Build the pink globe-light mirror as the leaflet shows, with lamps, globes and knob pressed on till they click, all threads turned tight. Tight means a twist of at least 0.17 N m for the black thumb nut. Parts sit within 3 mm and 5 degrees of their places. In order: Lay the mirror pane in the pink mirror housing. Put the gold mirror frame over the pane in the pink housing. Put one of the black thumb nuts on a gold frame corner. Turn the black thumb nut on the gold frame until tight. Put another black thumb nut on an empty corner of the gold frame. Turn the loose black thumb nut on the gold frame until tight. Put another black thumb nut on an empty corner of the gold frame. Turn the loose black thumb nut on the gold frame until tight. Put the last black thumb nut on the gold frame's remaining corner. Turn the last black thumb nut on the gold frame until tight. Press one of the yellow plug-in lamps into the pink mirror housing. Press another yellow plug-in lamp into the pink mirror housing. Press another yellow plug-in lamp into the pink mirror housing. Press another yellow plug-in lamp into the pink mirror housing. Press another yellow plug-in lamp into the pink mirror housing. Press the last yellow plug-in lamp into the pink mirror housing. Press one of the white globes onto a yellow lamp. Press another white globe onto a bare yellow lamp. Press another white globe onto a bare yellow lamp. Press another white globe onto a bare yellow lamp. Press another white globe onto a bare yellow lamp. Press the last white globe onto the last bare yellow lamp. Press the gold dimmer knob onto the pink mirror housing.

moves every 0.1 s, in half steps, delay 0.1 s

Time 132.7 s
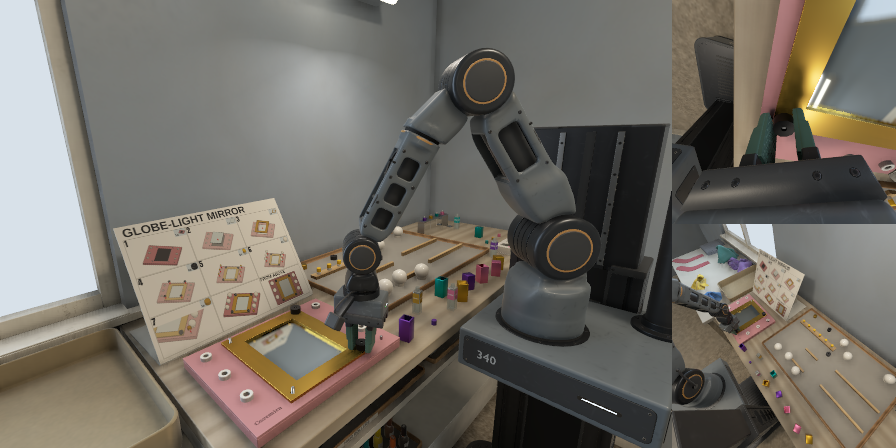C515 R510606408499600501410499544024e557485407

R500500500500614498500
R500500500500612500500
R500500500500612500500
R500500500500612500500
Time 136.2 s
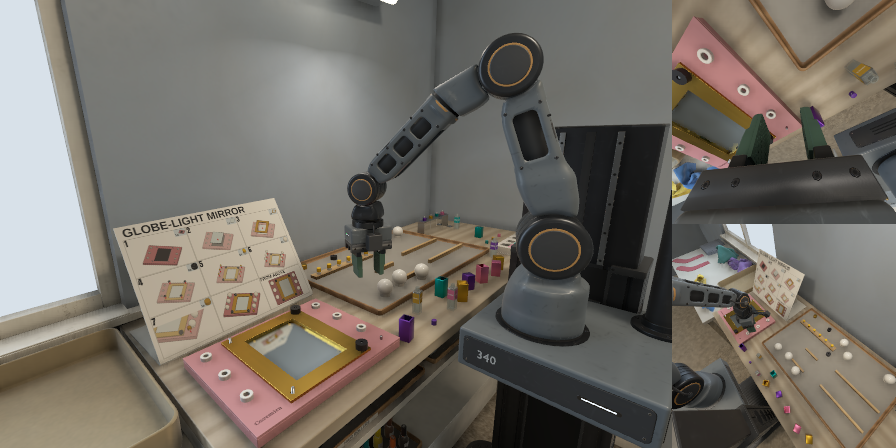C515 R519582450500600500595500530040e575479419

R520502617502480500500
R520502617502480500500
R522502617502482500500
R522502617502482500500
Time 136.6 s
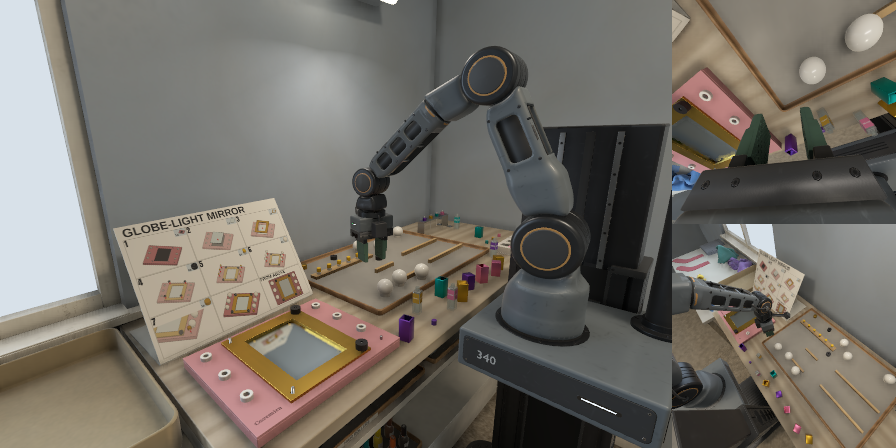C515 R522582471500600499591500542040e573481427

R520502617502480500500
R520502617502480500500
R520504617502480500500
R522504615502480500500
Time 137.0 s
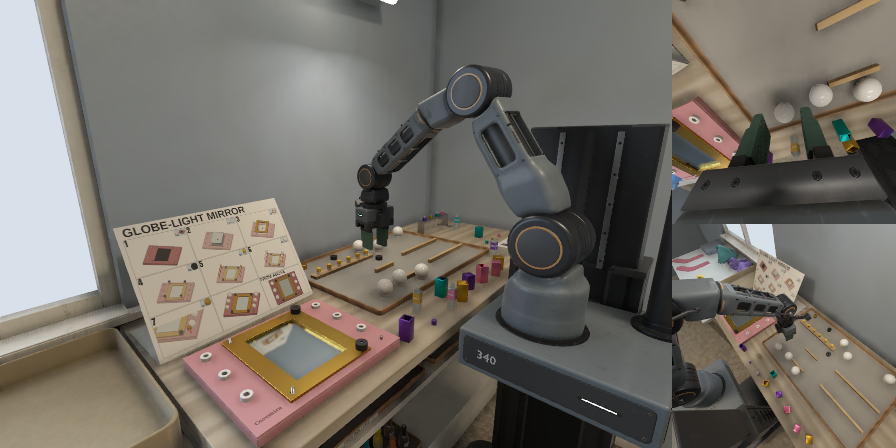C515 R527582495501600500585500553040e571487439

R522504615500482500500
R520510613500484500500
R520518609502484500500
R517532601502488500500
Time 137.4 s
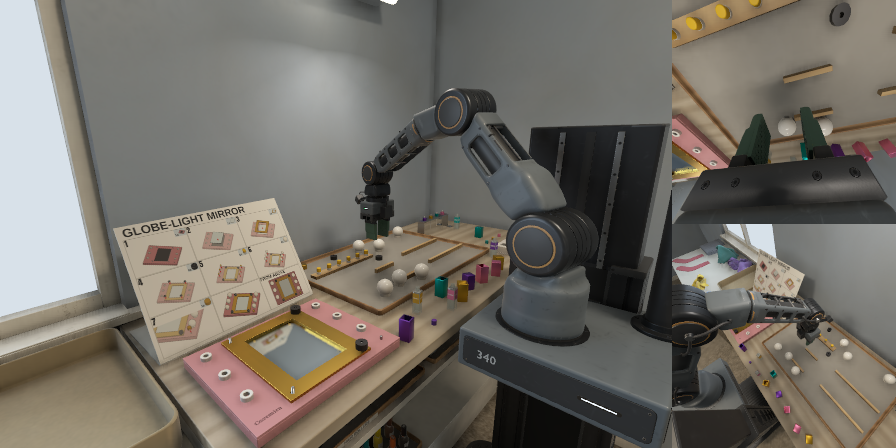C515 R532584521501600499576500565040e569499456

R516544593502492500500
R515556583
R512560571502498500500
R509554555
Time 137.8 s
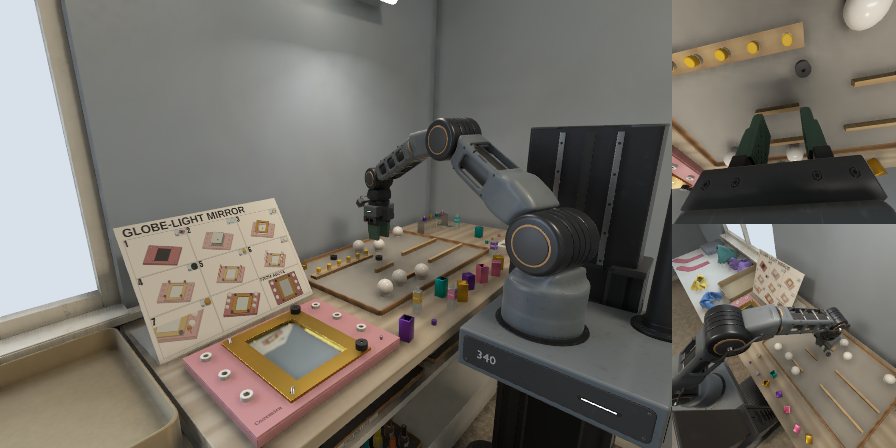C515 R536591538501600500573499569040e569511466

R505542540
R504524520
hold
hold
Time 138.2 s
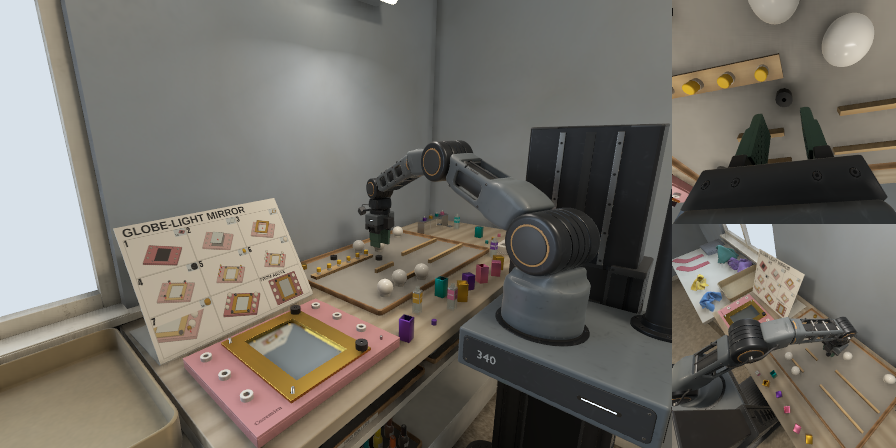C515 R537600546501600500572499569040e568522473

hold
hold
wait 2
R498518504
R497536506
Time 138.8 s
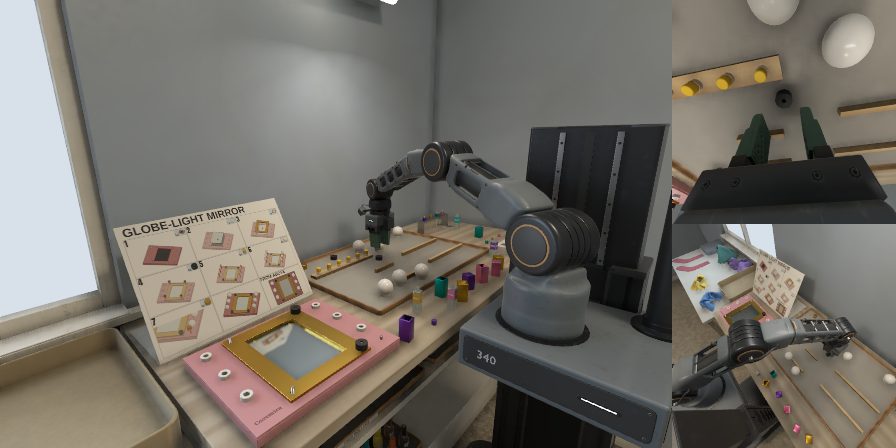C515 R537600546501600501572499569040e568522472

R497548506
R496544504
R498538502
R498530500
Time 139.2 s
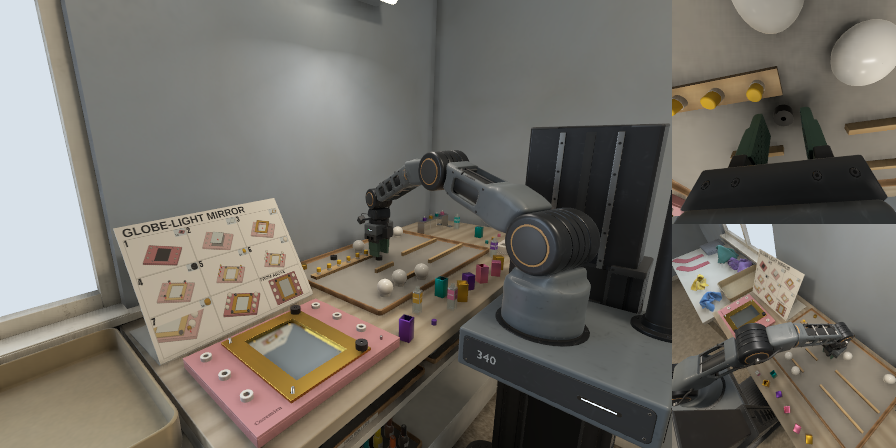C515 R537609548501600500572499569040e567528475

R500520500
R500514500
R500508500
hold
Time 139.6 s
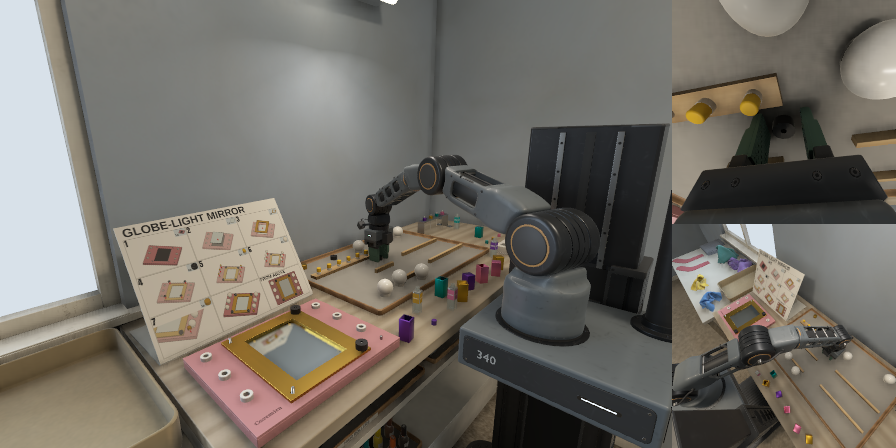C515 R536613548501600500572499569040e567531475

R500502500
hold
R500502500500500500477
hold
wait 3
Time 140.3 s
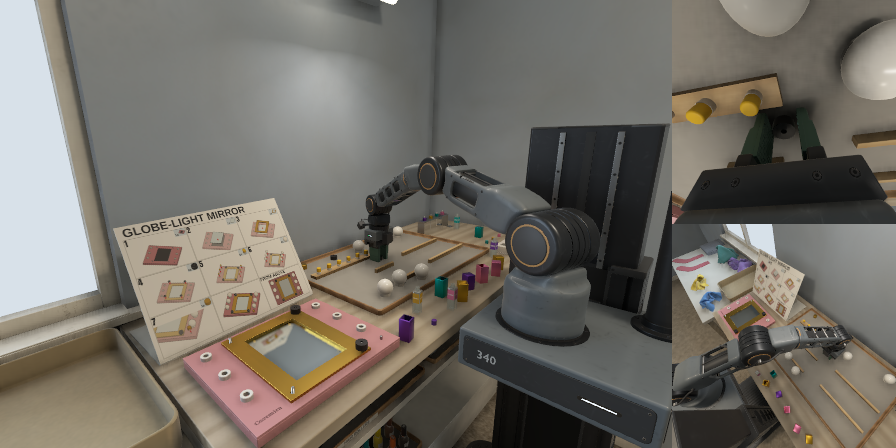C515 R536613548501600500572499569027e567531475

hold
R500498500
R500476500
R500446500500500500504
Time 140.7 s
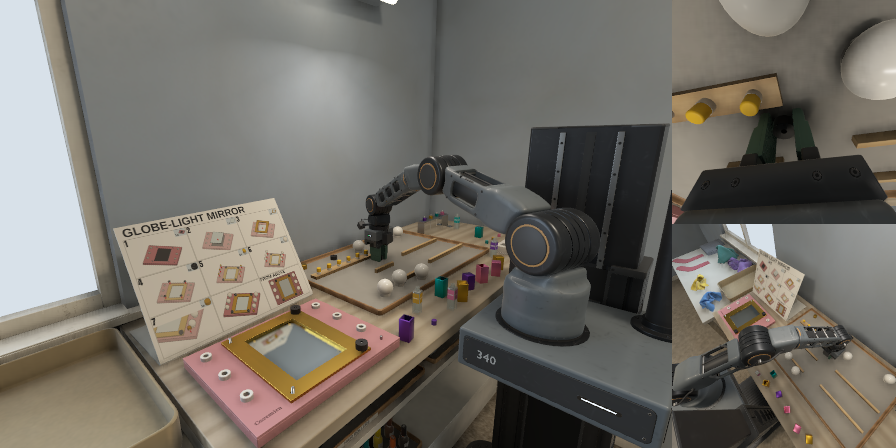C515 R536613548501600500572499569023e567531475

R500414500
R498398496498498500500
R488394483500490500500
R477404464500480500500
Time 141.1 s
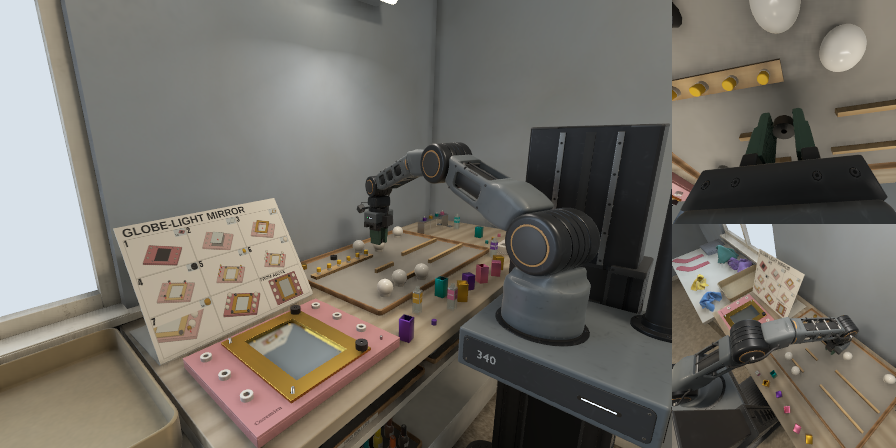C515 R536592546500600501571499571023e568520471

R463434447500470500500
R454466438500464500500
R452490432500462500500
R452496430498462500500
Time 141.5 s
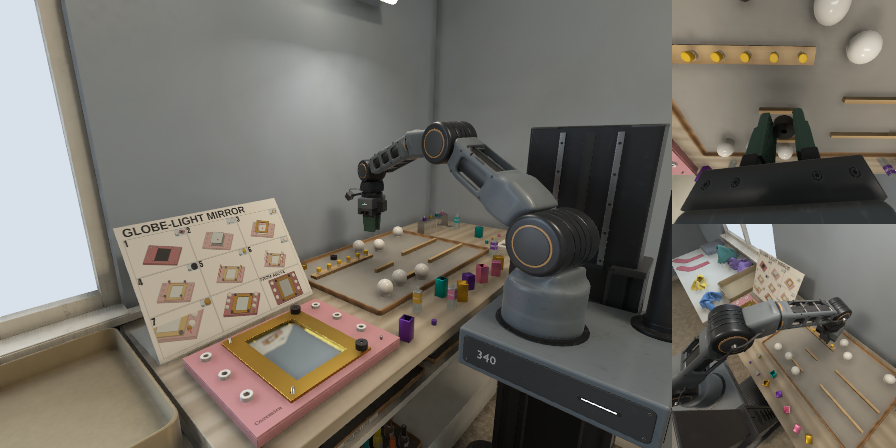C515 R528583536500600501554499584023e566510465

R452500430498462500500
R450500430500462500500
R452500430500462500500
R452498432500462500500
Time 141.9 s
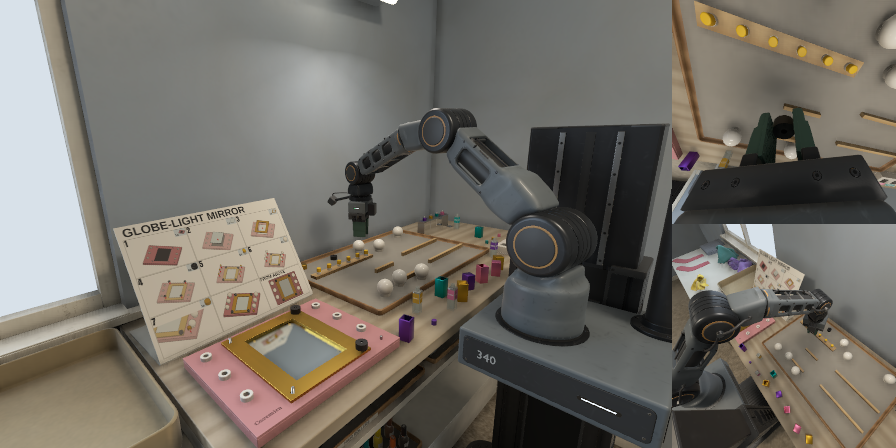C515 R518583522500600501529499596023e563504457

R452500432500460500500
R452500430500460500500
R452500430500462500500
R452500432500462500500
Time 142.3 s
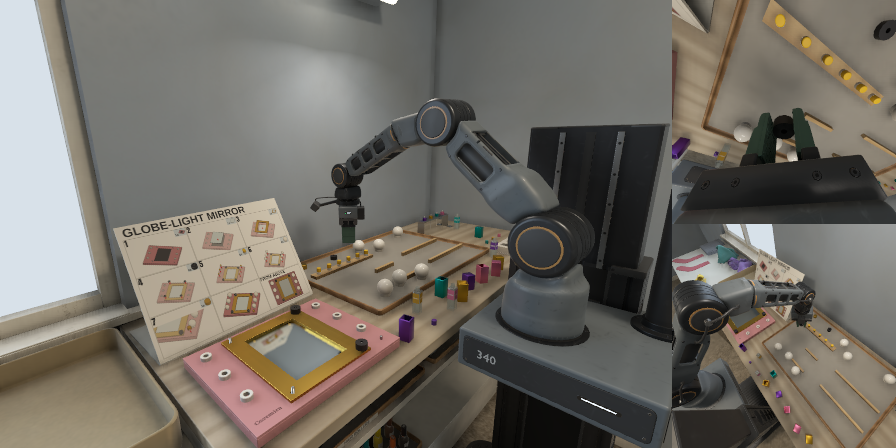C515 R506583505501600501498499600023e558499448

R452500432500462500500
R452500430498462500500
R452500430498462500500
R452500432500462500500
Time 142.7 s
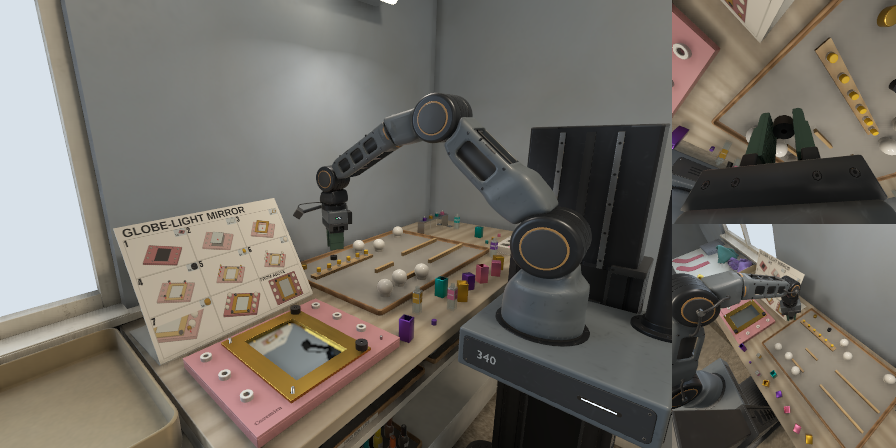C515 R496583491500600501470499595023e555497441

R452500432500462500500
R452498430500462500500
R452498430500460502500
R452500430500460502500
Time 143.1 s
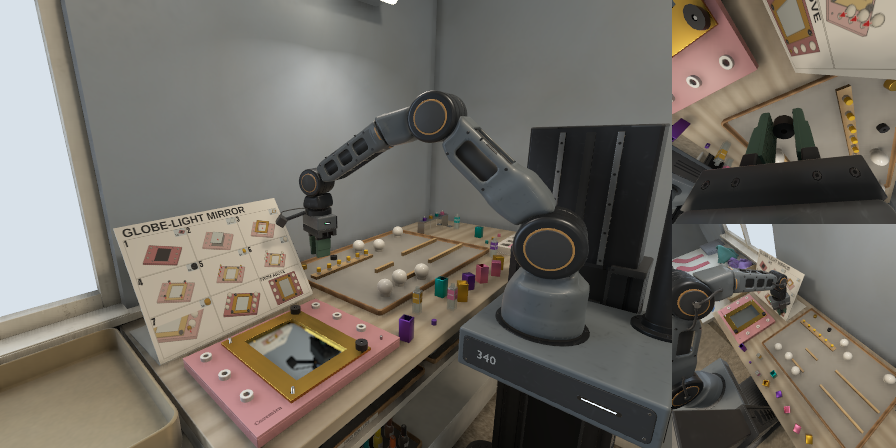C515 R486583477500600501445499583023e551497435

R452500432498462500500
R450500432498462500500
R452500430500462500500
R452500430500462500500
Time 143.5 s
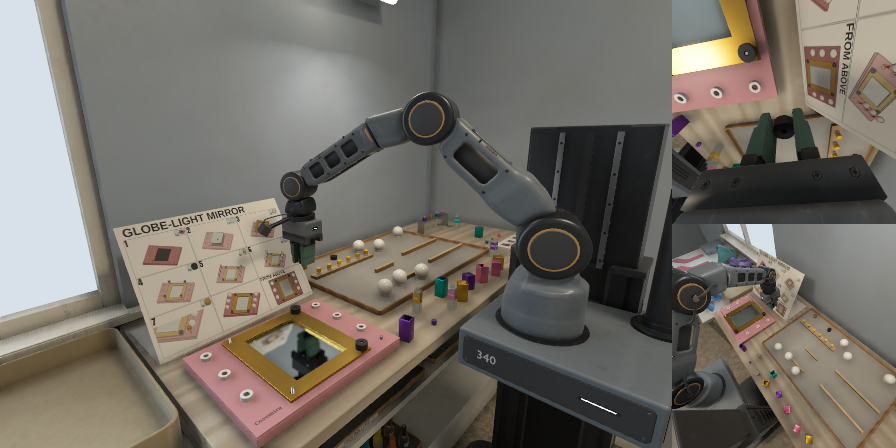C515 R475583462500600501424499565023e546498430

R452500430500462500500
R452500432500462502500
R452500430500460502500
R452502430498460500500
